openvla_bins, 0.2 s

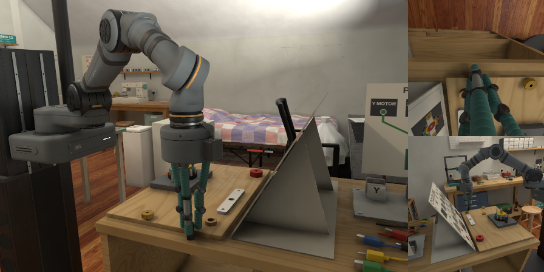R -27 175 621, 2 98 21, -93 10 -35, 18. Base. Camera 330, -2 -98 -20

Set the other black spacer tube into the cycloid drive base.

128 128 128 128 128 128 21 128 128 128
